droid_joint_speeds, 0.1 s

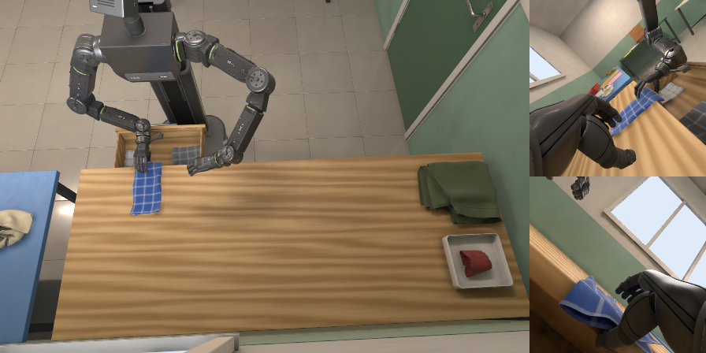R joints 7 35 -73 108 -75 -68 103, 407 -81 784, 76 4 -65, 64 4 76, 65, tips 13 1 105, 18 78 106, 3 79 105, -10 77 103, -23 76 91. L joints 98 57 -126 94 -16 45 79, 477 180 915, 1 -34 -94, -3 94 -35, 44, tips 12 -11 104, 18 -67 105, 3 -68 105, -11 -68 102, -24 -70 91. Torso joints 723. Base. Camera 1063 432 2217, -38 2 -92, 5 100 0

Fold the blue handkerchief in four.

[-0.11, 0.00, 0.08, 0.01, -0.17, 0.02, 0.02, 0.28, 0.000, 0.048, 0.000, 0.000, -0.035, 0.000, 0.000, -0.029, 0.000, 0.000, 0.000, 0.000, 0.000, 0.000, 0.000, 0.00, 0.00, 0.00, 0.00, 0.00, 0.00, 0.00, 0.46, 0.000, 0.000, 0.000, 0.000, 0.000, 0.000, 0.000, 0.000, 0.000, 0.000, 0.000, 0.000, 0.000, 0.000, 0.000, 0.001, 0.000, 0.000, 0.00]
